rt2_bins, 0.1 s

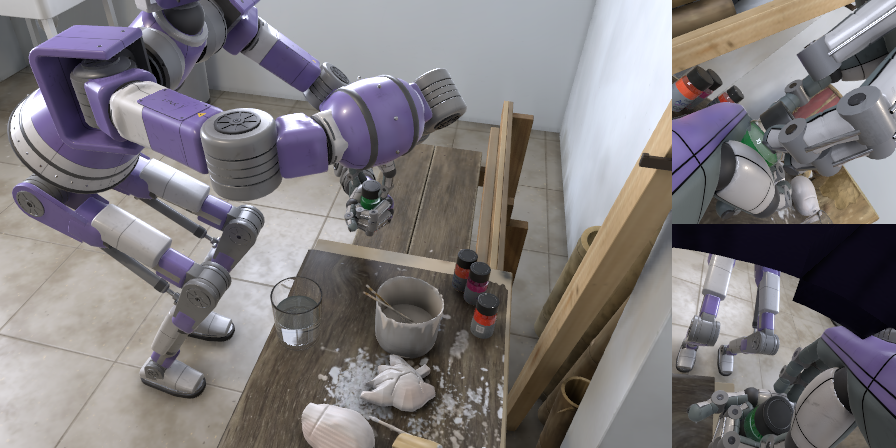R 525 -97 375, 0 1 -100, -86 52 1, 41, tips 15 19 124, 24 74 125, 6 75 125, -10 40 66. L 509 -160 331, -26 -97 0, -97 26 0, 0, tips 13 -48 120, 21 -36 75, 5 -34 74, -9 -29 68. Camera 678 -894 942, -20 75 -63, 97 26 0

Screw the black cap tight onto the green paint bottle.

0 128 128 128 128 128 128 148 128 128 128 128 128 128 128 128 128 128 128 128 128 128 128 128 128 128 255 128 128 128 128 128 128 128 128 128 128 128 128
